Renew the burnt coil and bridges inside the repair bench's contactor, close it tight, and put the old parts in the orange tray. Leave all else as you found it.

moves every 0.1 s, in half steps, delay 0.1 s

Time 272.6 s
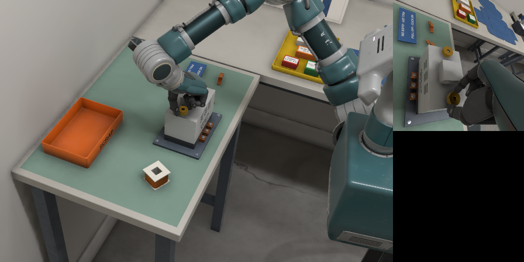C545 R508712483500600500580500560013t515526624i516564625m506543574r490540566l479539559e555630497

R502500499500472500500m500500497r500500497l501501497e505494497
R502500500500426500500t501519495i502487496m500500497r500500497
R502498500502396500500m500500497r500500497l500500498
R500498498502388500500m500500497r500500497l500500498e535508553
R499500498502386500500m500500497r500500497l500500498e538532583
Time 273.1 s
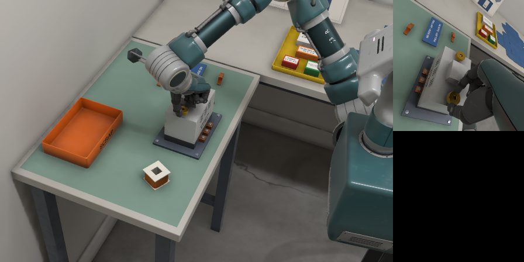C545 R507712483500600500547500588010t515528624i516562624m506544569r490540561l479540555e559628499

R499500498500386500500e545552601
R499498496502386500500i501486495m500500497r500501498l500501498e553556598
R499500496501386502500e565570601
R499500496501386502500
R501500496500386500500i503485495m500501498r499501499l500501499
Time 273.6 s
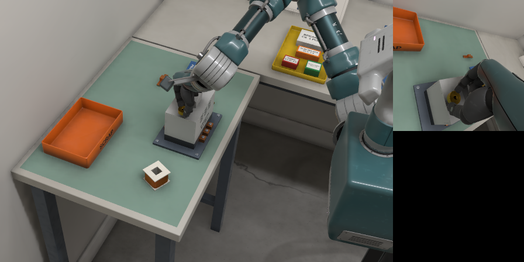C545 R507713483500600500449500586009t515529624i515563625m507544565r490541558l479541552e572640522

R501498494502388500500
R501500494500392502500e583570558
R501500494500398502500t502516495r500502499
R501498494500406502500
R501500494500410500500
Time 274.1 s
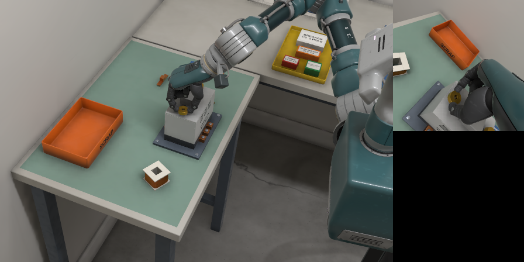C545 R507712483501600500400501504009t514530624i516563625m507545563r490542556l478542551e592657538

R501500494500412500500e510550517
R503500495502412500500e493552513
R503500497502410500500e477554509
R503500497500402500500
R503500495500394500500t505517495
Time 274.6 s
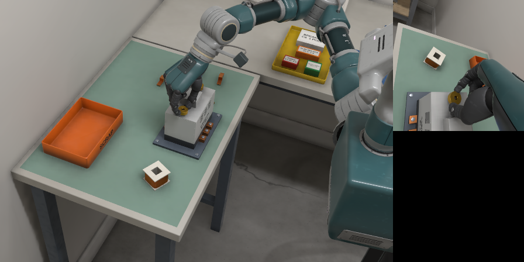C545 R507712483500600500427500431010t513529624i516563625m507545563r490543556l478542551e593670542

R505500495500388500500
R505500495502386499500
R505500495502384499500
R507500496502384499500e407498456
R507500497502384499500e411486449
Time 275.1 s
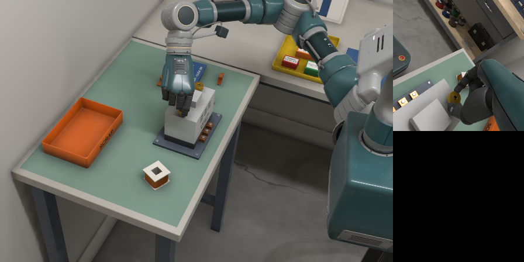C545 R507712482499600500517500402010t516528624i516562624m507545563r490543556l478542551e573673537

R507500497502386499500
R506500499502386499500e428484447
R504500499504384499500e444448442
R504498499506384499500e462406434
R504498501504396499500t500519494e477406437
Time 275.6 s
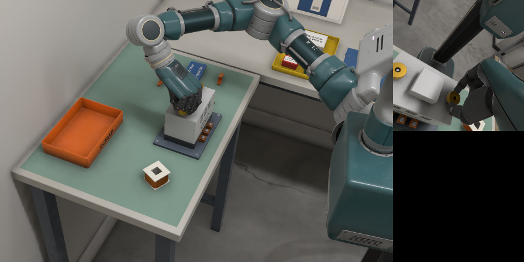C545 R507712482499600498593500464010t517528624i516562624m507545563r490543556l478542551e554667524

R503498503504436499500
R503498503504476499500e495480485
hold
hold
R502498499502522500500t501513497i501490497
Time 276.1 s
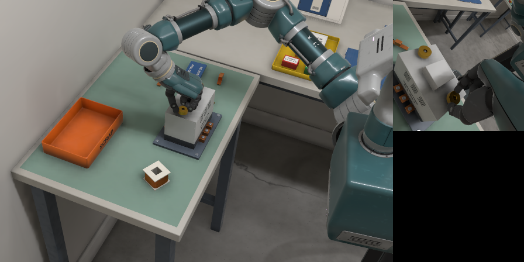C545 R507712483500600499599500513010t516528624i516562624m507545563r490543556l478542551e552654516

R502498499502550500500t500504499i500497499
R504498499502582500500t500499500i500501500e521504523
R502496499502604500500t501499500i500501500
R502492499500616500500t501499500i500502500e551502545
R502492499500618500500t501499500i500503500e565522558
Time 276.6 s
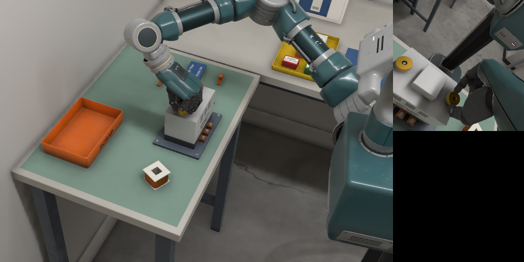C545 R507712482500600500592500461013t515525625i516563624m507545563r490543556l478542551e556655520

R502492499500618500500t501499500e575538567
R500494498500618500500i500501500e587530561
R500496498500618500500t501499499m500500502r500499501l500499501
R501498496500618500500t500499500i500502501m500499506r500500503l501498503
R500498498500614502500t499499500i499503501r500499504l501498505
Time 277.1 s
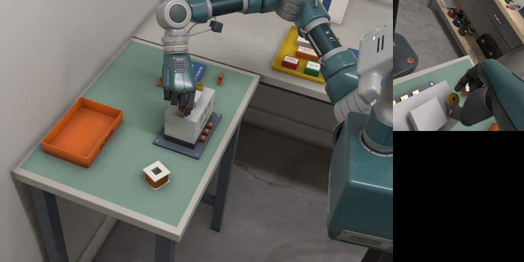C545 R507711482501600500510500401016t516524624i516566624m507545563r490543556l478541551e576660535

R500500498500610502500m500500506r500497504
R500500498500602502500t499500500i499502500m500500506r500498505
R500498498500592502500m500500502r500499505l500500502
R500498498500588502500m500500502
R501498496500584500500m500500502l500500502
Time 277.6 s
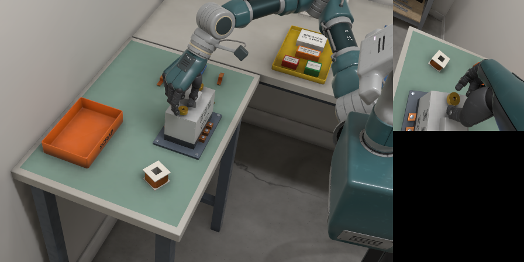C545 R507711483501600500425500434018t515523624i515569625m507543572r490540563l479539556e595661540

R501498496500582500500r500500501l500500502e496498499
R500498498500584500500r500500501e475514500
R500500502500594500500e455516498
R498498500500600500500
R499498498500608502500
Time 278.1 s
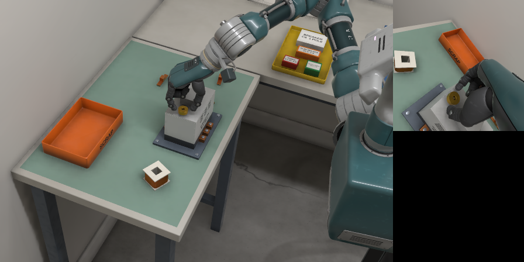C545 R507711483501600499400501506018t515523624i515570625m507543574r490540566l478539559e592660539

R500498498500614500500
R502500500500618500500e409438432
R504500501500620498500e413440423
R504498501500620498500
R504500499500618498500e431464427
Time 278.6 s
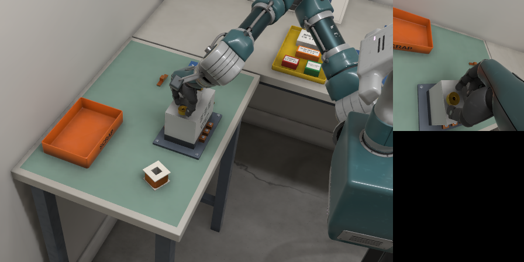C545 R507711483499600499453501588018t515523624i515570625m507543574r490540566l478539559e570646525

R504504499500618498500e443464427
R504504499500616498500e457462429
R504504499500600498500
R504504499500580500500i499503500e478494470
R506506499498566500500i499503501e490462446
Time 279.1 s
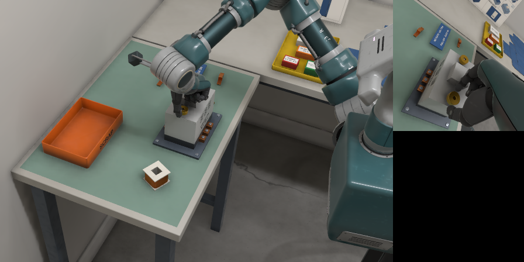C545 R507712483500600501551500586017t515523624i516567625m507543574r490540566l478539559e556638508

R504504499498554500500i499505501e500438422
R503500497500530500500i499506501
R502500499500510500500i499505500
Ri500502500
hold
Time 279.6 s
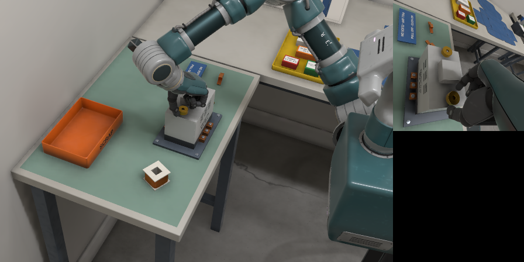C545 R508712483500600501580499560018t515523624i515570625m507543574r490540566l478539559e555630497

Rt500505500i500497500
Rt500510500i501491500
Rt500502500i500498500
Rt501507498i501496498m500500499r500500499l501500499
R502500499t502513496i502492497m500500497r500500497l501500497
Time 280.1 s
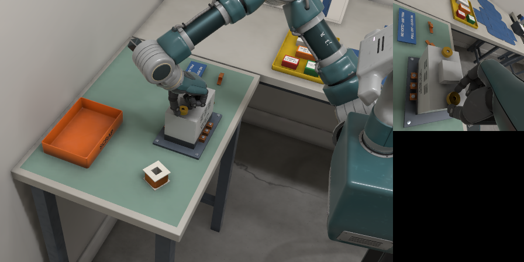C545 R508712483500600500580500560013t514526625i515564625m507543574r490540566l478539559e555630497

Rt502518495i502487496
Rm500500497r500500497l501500497
Rt502518495i501487496m500500497r500500497
R502498500500482502500i502487496m500500497l500500498e505494497
R500498500500440502500m500500497r500500497l500500498
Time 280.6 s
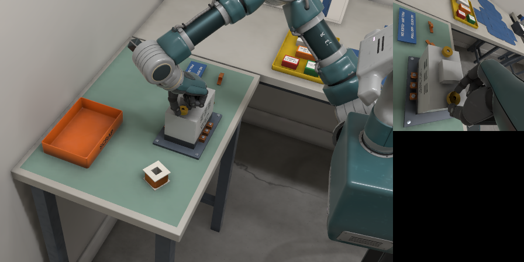C545 R508713483500600500579500561010t514527624i516562624m507544569r490540561l479539555e555630497

R500498500500404500500m500500497l500500498
R500498498502388500500m500500497r500501497l500501498e535502545
R500500498502388500500e536526576
R499500498500388500500m500500497r500501498l500501499e542546594
R497500497500388500500e552552596
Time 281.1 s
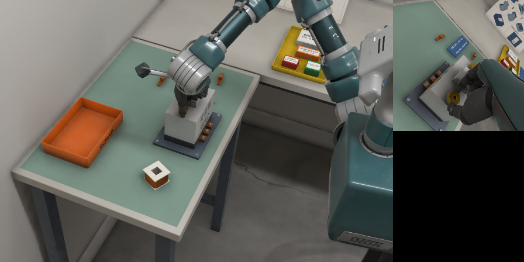C545 R507712483500600500503500600010t516528624i516562624m507544565r490541558l479540552e563630506

R499500496501386502500e561566600
R499498494501388502500i502486495m500501499r499501499l500501499
R499500494500388500500t500515496i502487496
R499500494500388500500t500516495i502485495
R501500494501392502500t500511497i502489496r500501499
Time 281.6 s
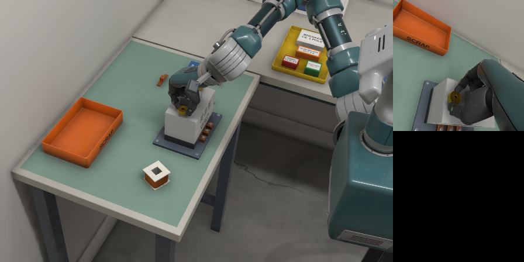C545 R507713483501600500416501554010t515529624i515563625m507545563r490542556l478542551e580646529

R501498496501398502500t501512497i502488496e572566545
R501500496500404500500t501506499i501493498r500501499
R501500494500408500500t501505499i501494499
R503500497500412500500
R503500497502412500500t501507498i501493498e499550514
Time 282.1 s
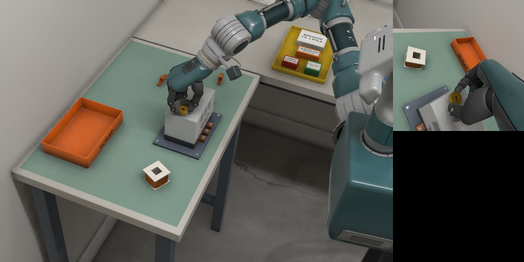C545 R507713482501600500405500469011t514528624i515563625m507545563r490543556l478542551e595662540

R503500497502412500500t500506498i501494498e477554509
R502500499500404500500e462550504
R502500499500396500500
R503500497500390500500t500507499i501493499
R503498497502388500500t500509499i502491498
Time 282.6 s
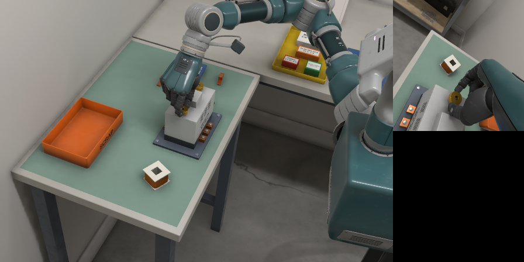C545 R507712482501600500461500408011t515528624i515563624m507545563r490543556l478542551e588673541

R503498497502386500500t500511498i502489497
R502500499502384500500t500513496i502488496e409496458
R504500499502384499500t500515495i502487495e413484451
R504500499502386499500t500517495i502485495
R502498499502386499500e426486446
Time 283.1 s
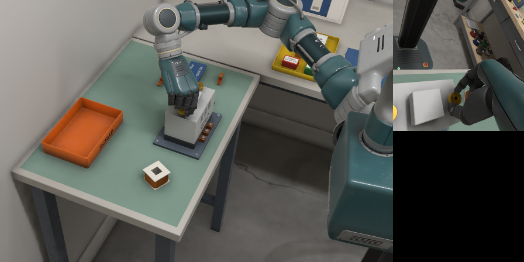C545 R507712483500600499559500419010t515528624i516562624m507545563r490543556l478542551e565672533

R502498499504386501500e437458442
R503498497504384501500e457414437
R503498497504388501500e474396434
R502498499504422499500e486426452
R502498499504466499500
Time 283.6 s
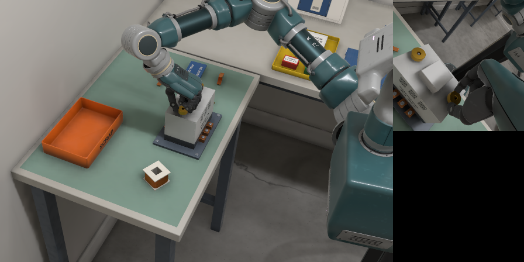C545 R507712483500600498600500505010t517528624i516562624m507545563r490543556l478542551e552658518

hold
hold
R503498497500500500500
Rt497517495
hold
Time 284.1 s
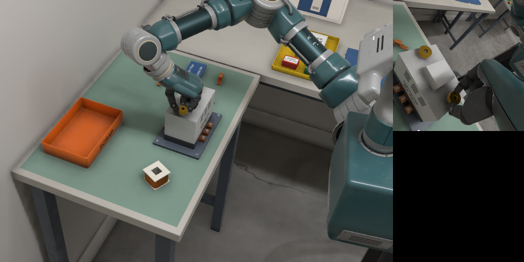C545 R507712483501600498599499513010t517528624i516562624m507545563r490543556l478542551e551654516

hold
R503500497504504501500t497516495
R503500497506524501500t498508498i501493498
R503498497506548501500t501500500i500501500
R505498497503576503500t501499500e524500522
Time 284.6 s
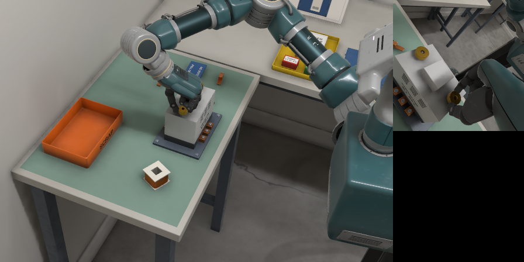C545 R507712483501600499600499502011t516528624i516562625m507545563r490543556l478542551e552655516

R503496497501600502500t501499500i500502500
R502494499502610500500t501499500i500502500e550500542
R502492500500612500500t501498500i500503500e561516555
R502492499500614500500e571538566
R502494500500614500500e582534562
